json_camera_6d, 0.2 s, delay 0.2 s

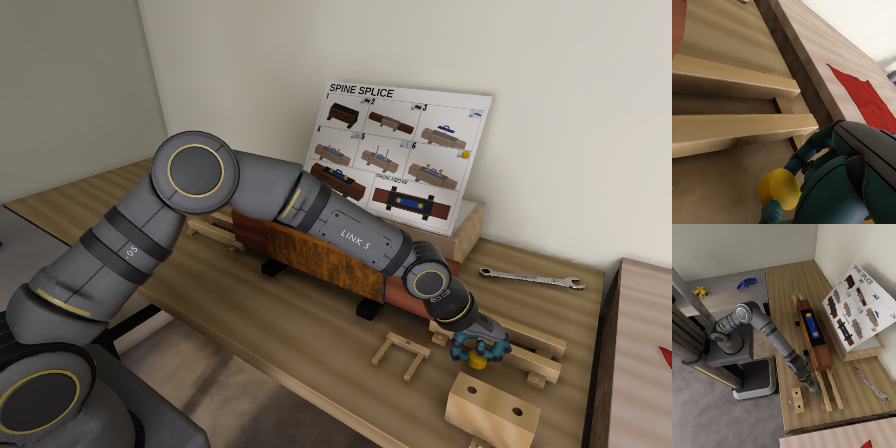R 228 222 626, 1 88 48, 100 1 -5, 14, tips 14 20 91, 14 57 91, 6 37 53. Base. Camera 1348, -2 -88 -48
{"arm": {"position": [0.228, 0.222, 0.626], "rotation": [0.051, -0.483, 0.874, 0.999, 0.012, -0.051], "gripper": 0.014, "thumb": [0.014, 0.020, 0.091], "index": [0.014, 0.057, 0.091], "middle": [0.006, 0.037, 0.053]}, "base": [0.000, 0.000, 0.000]}

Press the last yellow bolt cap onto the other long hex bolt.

{"arm": {"position": [0.207, 0.129, 0.605], "rotation": [-0.268, -0.462, 0.846, 0.963, -0.141, 0.228], "gripper": 0.000, "thumb": [0.015, 0.029, 0.088], "index": [0.016, 0.047, 0.088], "middle": [0.006, 0.037, 0.053]}, "base": [0.000, 0.000, 0.000]}
